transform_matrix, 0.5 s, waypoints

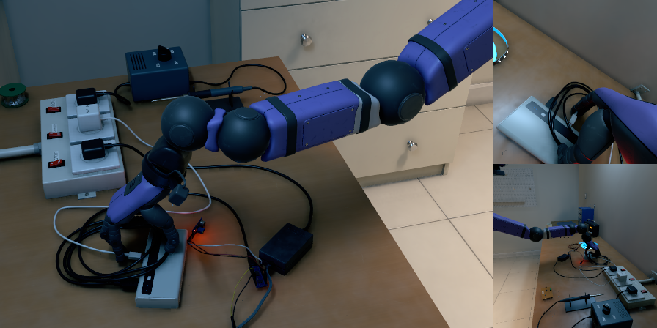R 595 -417 779, -8 15 -99, 52 -83 -17, 63, tips 16 10 121, 24 87 123, 6 88 123, -9 31 79, -18 32 70. Base. Camera 1156 136 1515, -67 -44 -60, -54 84 0
matrix: 0.848 0.525 -0.076 0.595 0.530 -0.834 0.152 -0.417 0.016 -0.169 -0.985 0.779; gripper: 0.063; thumb: 0.016 0.010 0.121; index: 0.024 0.087 0.123; middle: 0.006 0.088 0.123; ring: -0.009 0.031 0.079; little: -0.018 0.032 0.070
base: 0.000 0.000 0.000

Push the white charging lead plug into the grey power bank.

matrix: 0.847 0.525 -0.081 0.587 0.531 -0.836 0.136 -0.411 0.004 -0.158 -0.987 0.758; gripper: 0.056; thumb: 0.015 0.011 0.122; index: 0.024 0.083 0.123; middle: 0.006 0.083 0.123; ring: -0.008 0.032 0.077; little: -0.018 0.033 0.071
